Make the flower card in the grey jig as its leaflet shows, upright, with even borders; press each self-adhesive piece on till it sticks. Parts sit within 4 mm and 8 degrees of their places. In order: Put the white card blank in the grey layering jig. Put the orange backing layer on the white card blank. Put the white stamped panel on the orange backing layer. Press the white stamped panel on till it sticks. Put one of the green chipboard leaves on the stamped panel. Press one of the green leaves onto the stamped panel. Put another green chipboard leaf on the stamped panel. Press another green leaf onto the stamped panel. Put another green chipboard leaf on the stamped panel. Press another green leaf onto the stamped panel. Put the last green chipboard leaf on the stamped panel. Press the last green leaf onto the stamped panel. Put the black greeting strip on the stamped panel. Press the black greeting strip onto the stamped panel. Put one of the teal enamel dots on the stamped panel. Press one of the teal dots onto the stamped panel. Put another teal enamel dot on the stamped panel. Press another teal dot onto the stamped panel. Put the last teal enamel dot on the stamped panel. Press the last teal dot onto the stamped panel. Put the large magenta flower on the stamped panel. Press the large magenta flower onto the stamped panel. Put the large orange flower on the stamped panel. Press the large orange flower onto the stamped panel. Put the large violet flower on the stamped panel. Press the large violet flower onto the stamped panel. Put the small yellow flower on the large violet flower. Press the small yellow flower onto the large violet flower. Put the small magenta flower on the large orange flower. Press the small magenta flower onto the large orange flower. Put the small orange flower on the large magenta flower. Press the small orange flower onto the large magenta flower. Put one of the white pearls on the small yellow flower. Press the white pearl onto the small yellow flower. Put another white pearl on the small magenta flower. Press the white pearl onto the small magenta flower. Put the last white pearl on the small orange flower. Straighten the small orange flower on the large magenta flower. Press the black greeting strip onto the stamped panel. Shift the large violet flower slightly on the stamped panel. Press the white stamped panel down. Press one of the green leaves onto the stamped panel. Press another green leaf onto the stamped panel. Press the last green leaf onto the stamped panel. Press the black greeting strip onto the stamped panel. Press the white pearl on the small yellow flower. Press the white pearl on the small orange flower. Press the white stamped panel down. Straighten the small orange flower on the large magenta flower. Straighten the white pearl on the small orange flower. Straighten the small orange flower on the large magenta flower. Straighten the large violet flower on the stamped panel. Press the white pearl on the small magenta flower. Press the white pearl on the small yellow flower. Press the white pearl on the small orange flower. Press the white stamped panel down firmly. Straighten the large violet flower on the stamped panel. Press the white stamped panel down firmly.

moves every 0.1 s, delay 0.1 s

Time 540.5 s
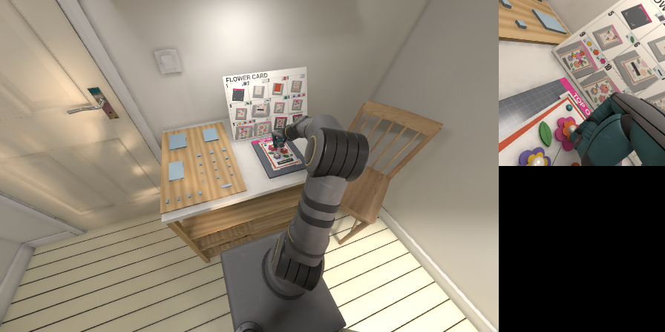C550 R533635393497600504452495588000t518537568i515539604m505537562e540553301 E482550

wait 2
Ri500502501
hold
Ri499503501
Ri499503501
Ri499504501
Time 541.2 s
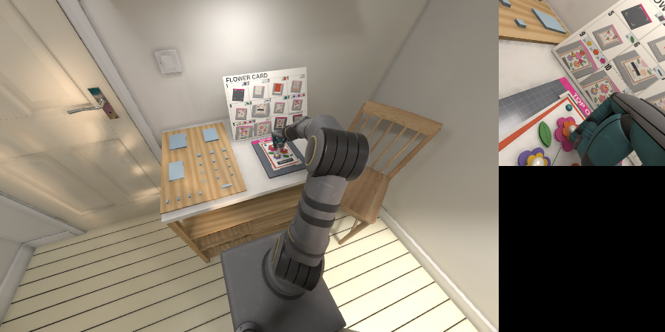C550 R531634396497600505452494588000t518537568i515539604m505537562e539553304 E482550

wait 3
R500501500
R500499500
R500497500i499505502
R500496500
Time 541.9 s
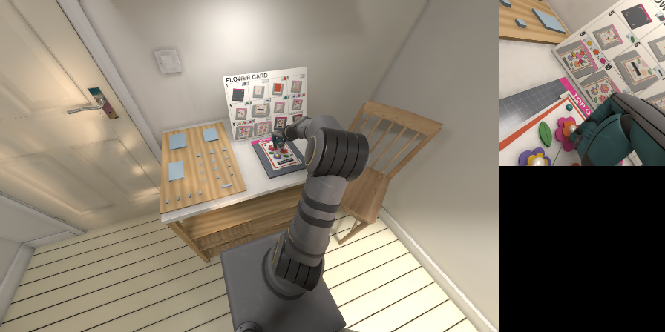C550 R533635393497600505452494588000t518537568i515539604m505537562e540553301 E482550

R500496500i499506502
Ri500501500
Ri500498499
Ri501497499
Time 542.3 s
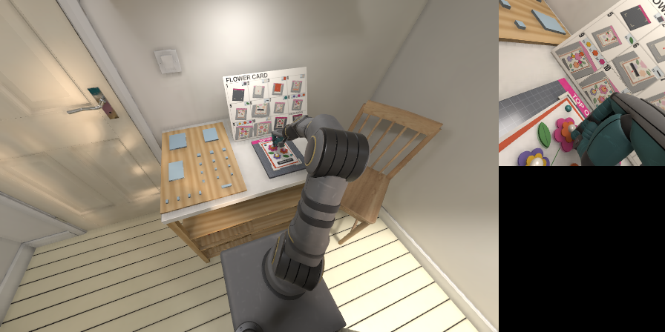C550 R533634393497600505452495588000t518537568i514543605m505537562e540553301 E482550

Ri500497499
Ri500499500
R500499500
R500496500
R500493501
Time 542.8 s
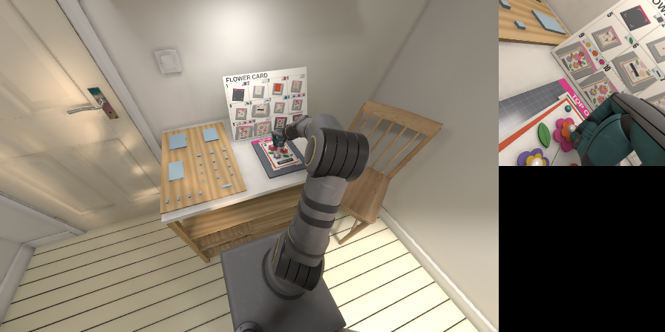C550 R533634393497600505452495588000t518537568i514541605m505537562e540553300 E482550

R496494505
R492497509
R492501508
R495504505
